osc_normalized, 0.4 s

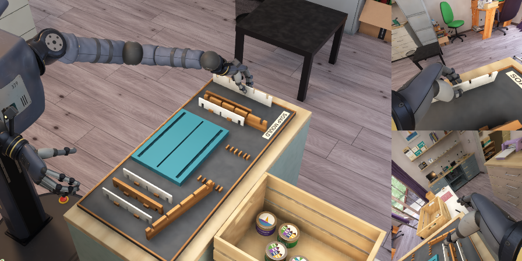R 517 -139 325, 63 66 -41, 71 -71 -6, 96, tips 15 -12 123, 21 106 124, 4 106 125, -13 107 122, -28 104 102. L 611 685 49, 44 3 -90, -5 -100 -6, 13, tips 15 -34 125, 24 -62 125, 6 -61 125, -10 -40 66, -21 -39 60. Camera 1234 -667 1273, -38 60 -70, 85 53 -1

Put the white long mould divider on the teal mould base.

[0.000, 0.000, 0.000, 0.000, 0.000, 0.000, -1.00, 0.000, 0.000, 0.000, 0.000, 0.000, 0.000, 0.000, 0.000, 0.000, 0.000, 0.000, 0.000, 0.000, 0.000, 0.000, 0.000, 0.000, 0.000, 0.000, 0.000, 0.000, 0.92, 0.001, 0.002, -0.005, 0.000, 0.032, 0.001, 0.000, 0.038, 0.000, 0.000, 0.000, 0.000, 0.000, 0.000, 0.000]
